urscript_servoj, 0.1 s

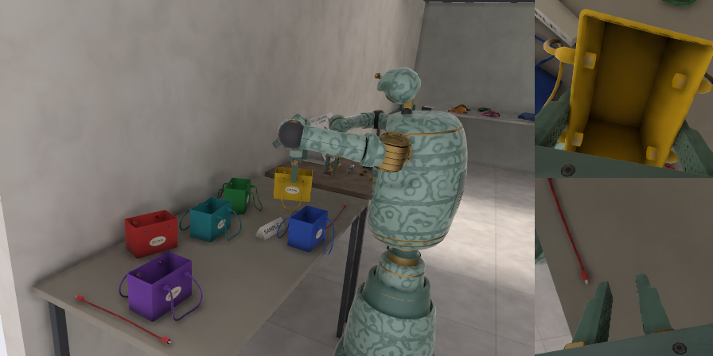R joints 96 53 -90 126 -119 96 134, 396 -171 162, 0 17 -99, 100 0 0, 26. L joints 106 27 -97 104 -116 102 67, 462 85 187, 0 0 -100, 38 -93 0, 89. Torso joints 302. Base. Camera -164 1529 688, 44 -84 -31, -88 -48 6
servoj([1.6704, 0.9292, -1.5692, 2.2074, -2.0768, 1.6668, 2.3394]) # right
rq_move(196) # right
servoj([1.8545, 0.4680, -1.6963, 1.8082, -2.0289, 1.7824, 1.1634]) # left
rq_move(48) # left
set_torso([0.302])
set_base([0.000, 0.000, 0.0000])

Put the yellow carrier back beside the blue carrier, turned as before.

servoj([1.6712, 0.9281, -1.5698, 2.2080, -2.0780, 1.6683, 2.3408]) # right
servoj([1.9254, 0.6461, -1.6830, 1.9210, -2.0058, 1.8580, 1.2274]) # left
rq_move(53) # left
set_base([0.000, 0.000, -0.0001])
